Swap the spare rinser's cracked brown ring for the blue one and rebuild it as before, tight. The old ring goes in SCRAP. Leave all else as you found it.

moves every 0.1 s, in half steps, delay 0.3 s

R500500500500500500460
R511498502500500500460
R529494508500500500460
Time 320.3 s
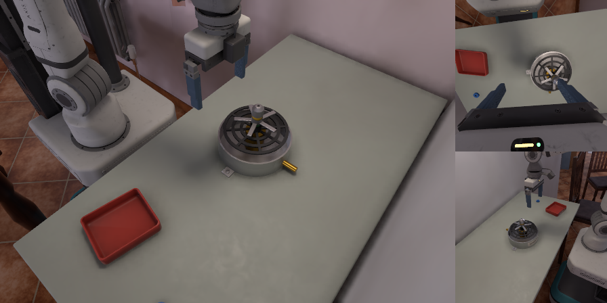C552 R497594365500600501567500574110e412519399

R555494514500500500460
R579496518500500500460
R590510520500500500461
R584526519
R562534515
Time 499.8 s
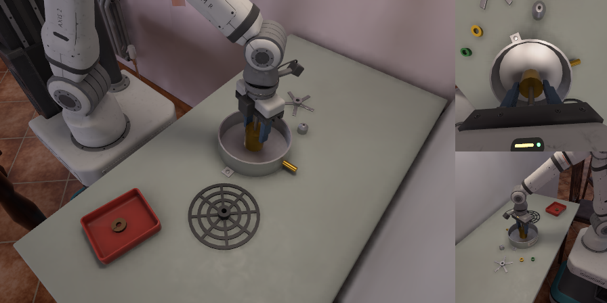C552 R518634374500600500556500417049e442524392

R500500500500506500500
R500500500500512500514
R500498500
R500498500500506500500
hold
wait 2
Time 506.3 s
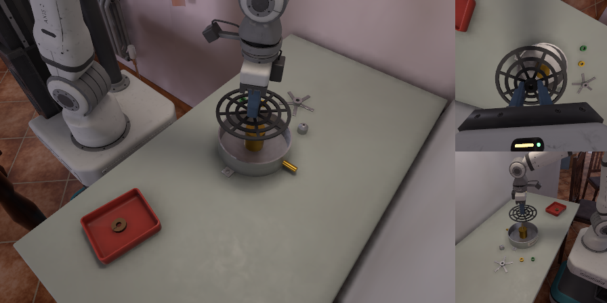C552 R515607368500600499523501597026e430521394

R501516502
R500512500
R500512500
hold
hold
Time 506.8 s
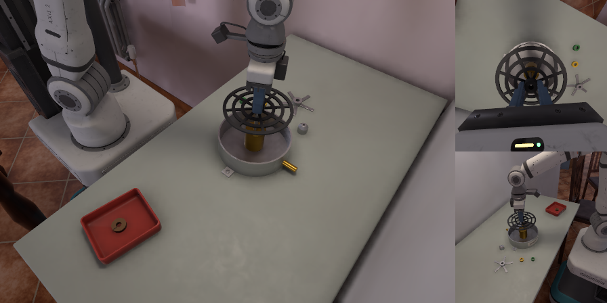C552 R518613374500600500523501597026e433522394

hold
R499508498
R499514498
R499516498
R500512500
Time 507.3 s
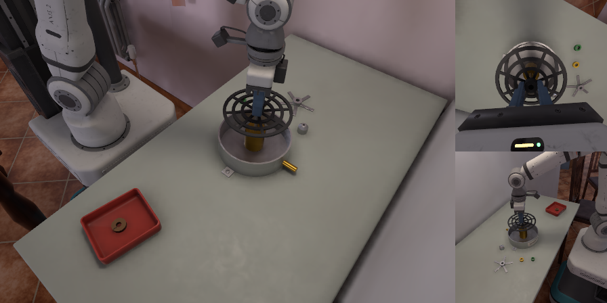C552 R518615374500600499523500597026e433522394

R500508500
hold
hold
hold
R500514500
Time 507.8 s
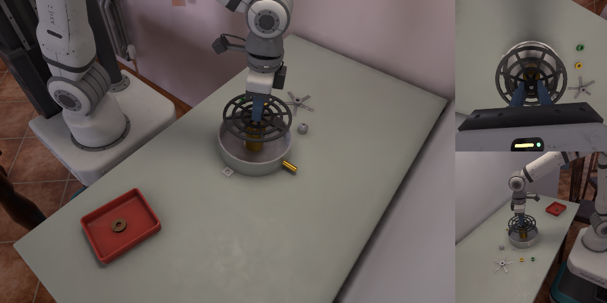C552 R518618374500600499523501597025e434522394

R500530500
R501540502
R501542502
R500534500
R500520500502500499516
R500508500
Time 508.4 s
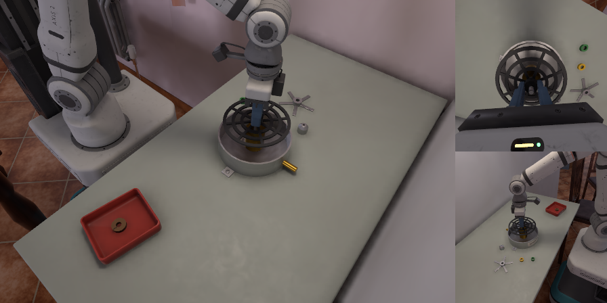C552 R518624374500600500523501597025e437523393

R500504500
hold
hold
hold
hold
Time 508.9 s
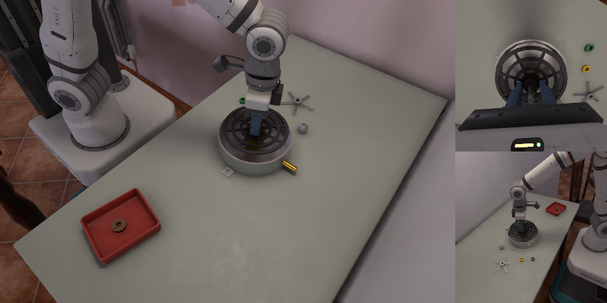C552 R518629374500600500523500597039e439524392

hold
R500482500
R500460500
R500440500
R500430500500500500492
R499440506
R496456517
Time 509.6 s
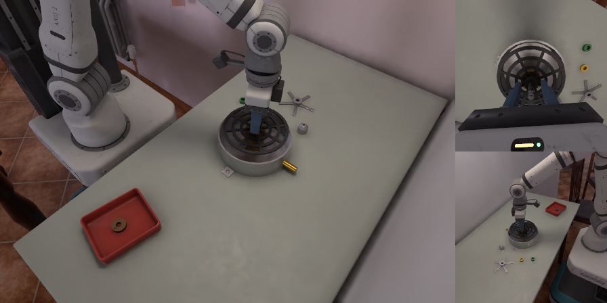C552 R518625374500600500523500597041e437523393

R495476539
R492490565
R490506583
R489522593
R488536596
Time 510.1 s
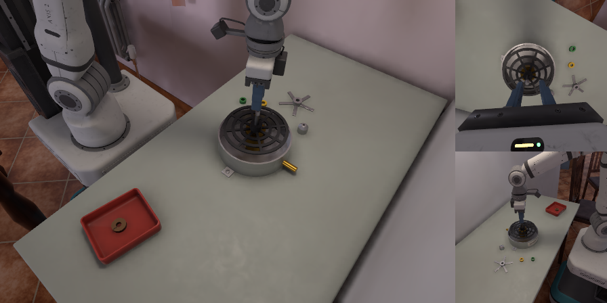C552 R517612377500600500523500597033e431521395

R489544593
R490556583
R492568572
R494578557
R496578538
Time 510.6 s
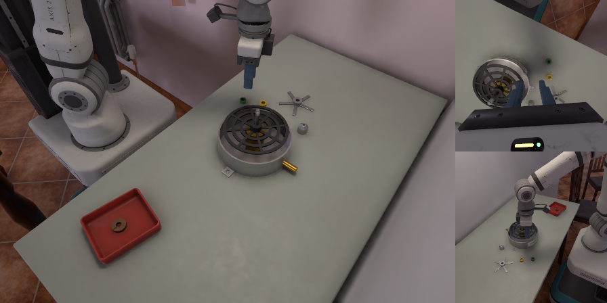C552 R514618403500600500523500597033e429521400

R497562521
R499542510
R499522503
hold
hold
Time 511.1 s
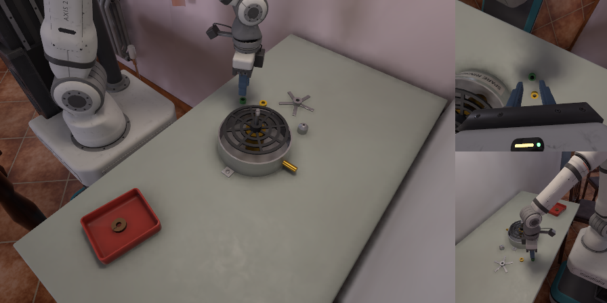C552 R512638416500600500523500597033e438523404

hold
R500514500
R500528500
R500532500
R499528498500500500479
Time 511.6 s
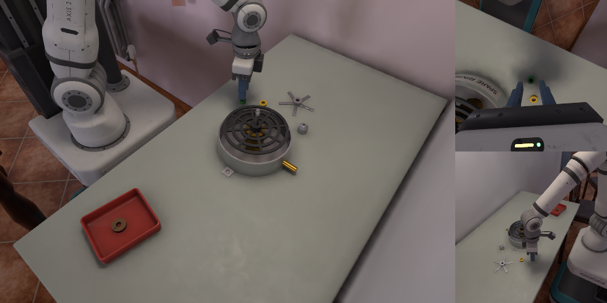C552 R512641416500600500523500597033e440524404

R499518498
R500508500
hold
hold
hold
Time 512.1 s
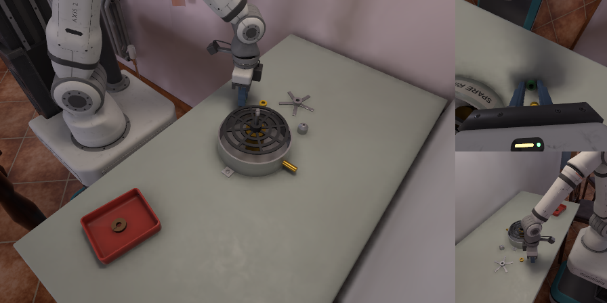C552 R512647416500600500523500597025e445525405

hold
R500500500500500500490
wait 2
R500480500
R501458497
R501430483
R504414466
R507410448
R507418434
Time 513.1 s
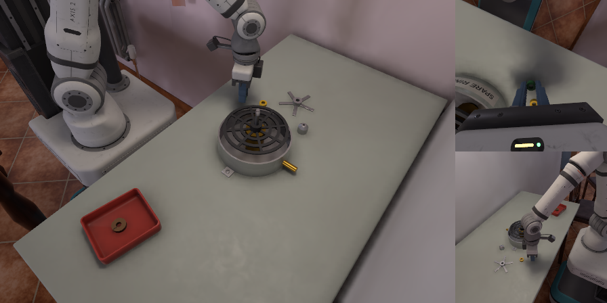C552 R512643416500600500523500597018e442524404

R508426421
R510434412
R512444404
R513454403
R512470411
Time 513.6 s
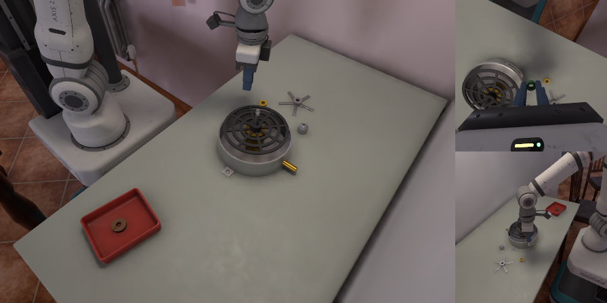C552 R514621401500600501523499597018e430521400

R509486425
R506506451
R504522476
R503522493
R500516500
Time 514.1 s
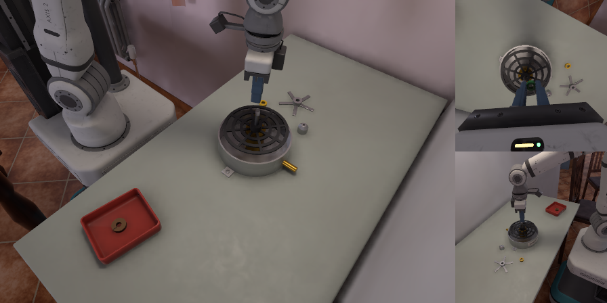C552 R517610377500600501523499597018e431521395

R498512501
R500512500
hold
R500502500
hold
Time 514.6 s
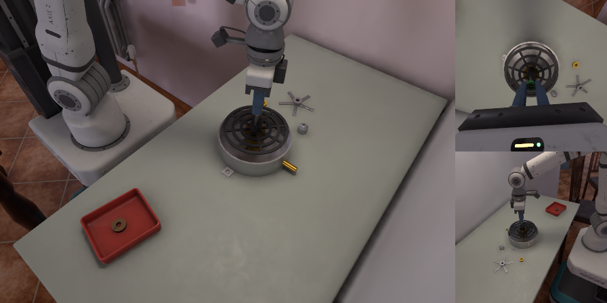C552 R518615374500600500523500597018e433522394

hold
R501508502
R501514502
R500516500
R500514500
hold
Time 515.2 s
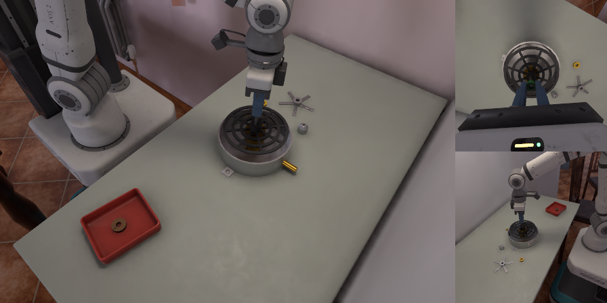C552 R518616374500600500523500597018e434522394

hold
hold
R500516500
R499530498
R499530498
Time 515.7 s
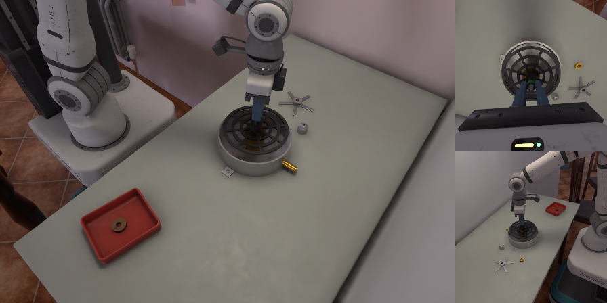C552 R518619374500600500523500597018e435522393

R500522500500500500515
R498512501
R500504500
hold
hold
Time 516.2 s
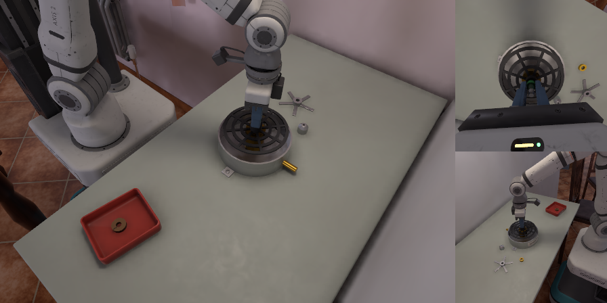C552 R518625374500600500523500597018e437523393

hold
R500480500
R500460500500500500506
R498446501
R501442504
R511452514
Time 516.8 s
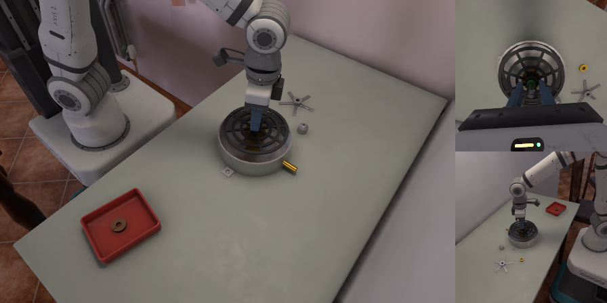C552 R518624374500600500523500597033e437523393

R527470530
R545490552
R557502570
R565514577
R566524579
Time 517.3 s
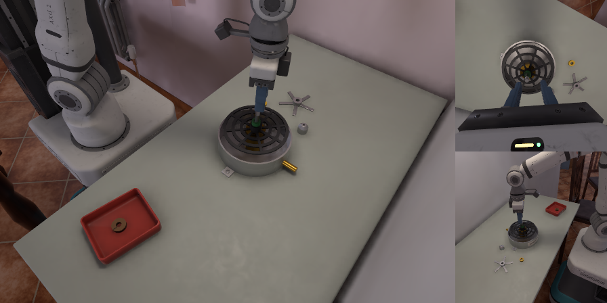C552 R520611377500600500523500597039e434522395

R565532577
R564540576
R560552571
R556562564
R544570553
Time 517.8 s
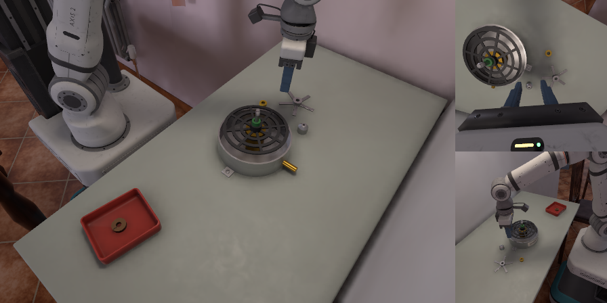C552 R537616398499600500523500597039e449527399

R532574539
R519562521
R508544509
R501522502
hold
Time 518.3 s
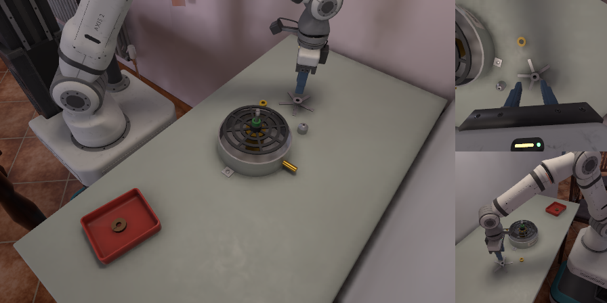C552 R550633414499600500523500597039e466536405

hold
hold
R500514500
R498528501
R498534501
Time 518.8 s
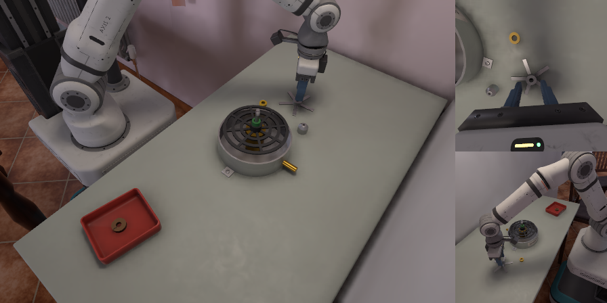C552 R551639415500600500523500597039e469538405

R500528500499500498479
R500518500
R500508500500500500500
hold
hold
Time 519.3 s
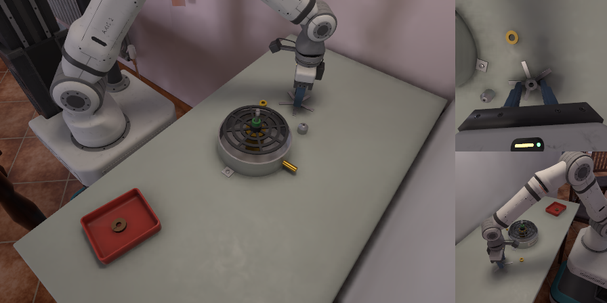C552 R551646415500600500523500597036e471540406

hold
R500500500500500500491
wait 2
R497482499
R496458498
R492428491
R485410481
R473406465
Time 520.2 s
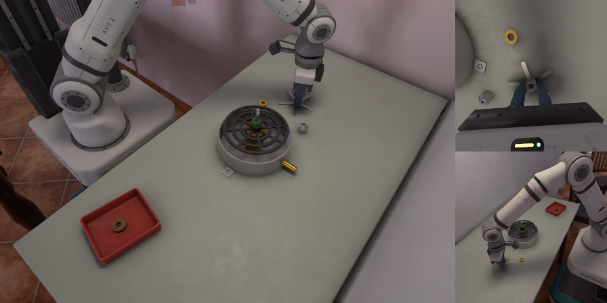C552 R551645415500600500523500597024e471540406

R459412452
R450424442
R445434433
R439446428
R435456423
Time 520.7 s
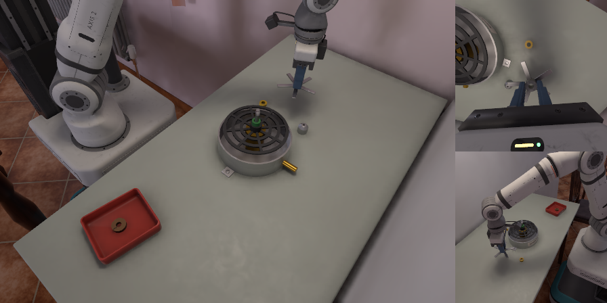C552 R545623408501600500523500597023e458531402

R433468419
R433478419
R439490428
R449504440
R470518462
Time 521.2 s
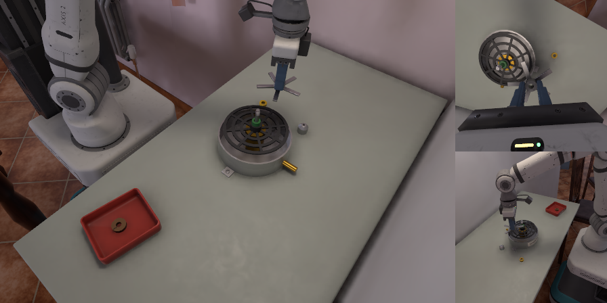C552 R529610387501600500523500597023e440524396

R486524483
R497520495
R499514498
R500512500
R500512500
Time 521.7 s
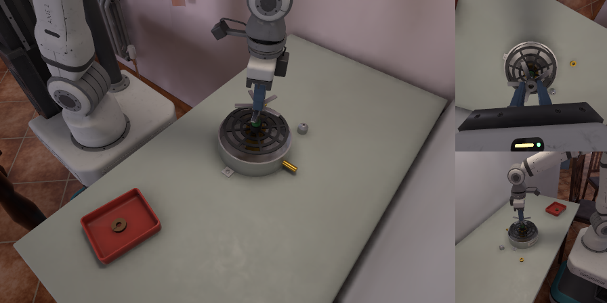C552 R518612374500600500523500597023e432522394

hold
hold
hold
R501506502
R501514502
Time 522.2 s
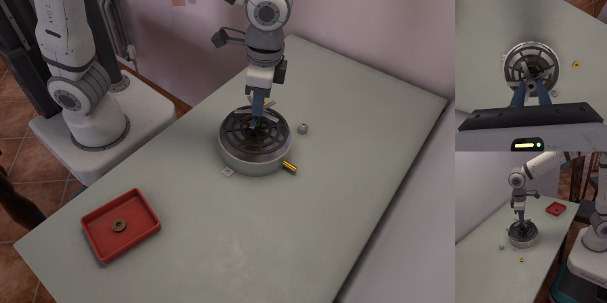C552 R518615374500600500523500597023e433522394

R501516502
R500514500
hold
hold
hold
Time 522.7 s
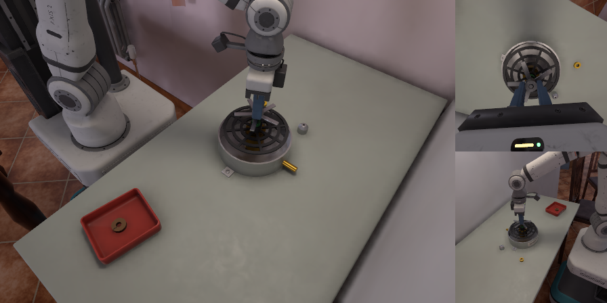C552 R518618374500600500523500597023e434522394

R500508500
R500518500
R500518500
R500512500500500500515
R500506500
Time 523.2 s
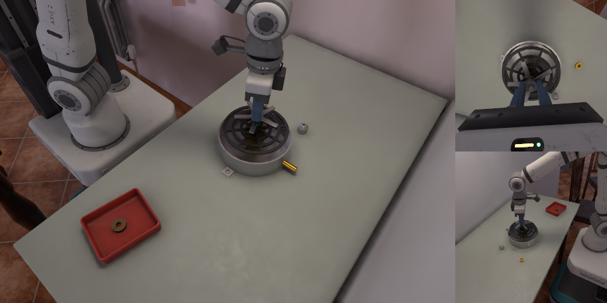C552 R518620374500600500523500597023e435522394

hold
hold
hold
hold
R500482500
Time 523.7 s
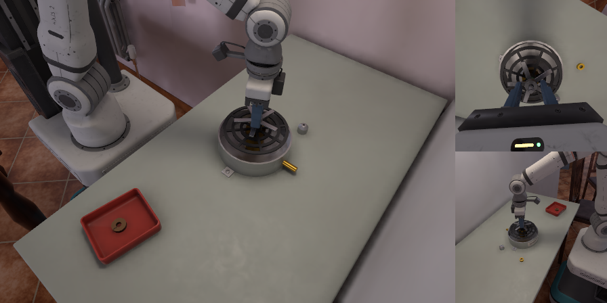C552 R518622374500600500523500597038e436523393

R498464501500500500496
R499454503
R501456509
R507468529
R513484553
R519502576
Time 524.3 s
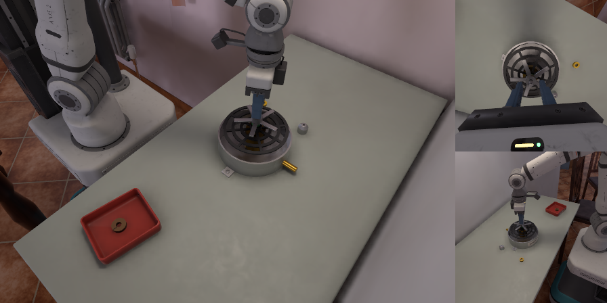C552 R518615374500600500523500597034e433522394

R521518591
R522534596
R521548591
R519560581
R517572570
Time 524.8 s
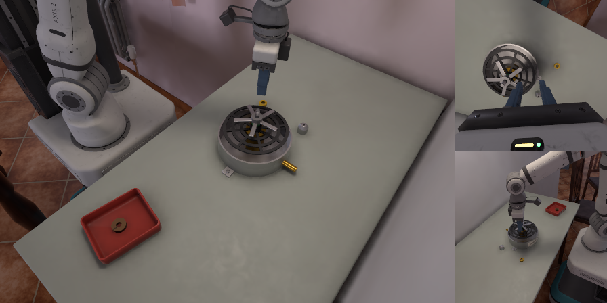C552 R522614393500600500523500597034e434522397

R513580553
R511580538
R504564521
R503542508
R500520500
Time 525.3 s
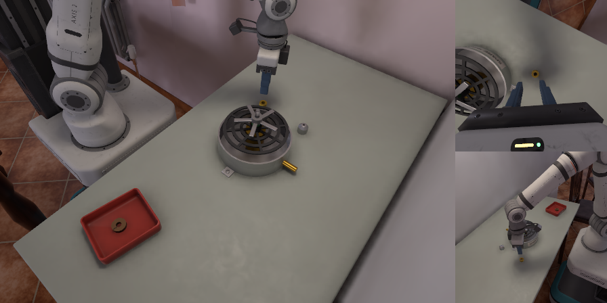C552 R526631411500600499523501597034e446526403

hold
R500500500
hold
R500502500
R498514501
R498526501
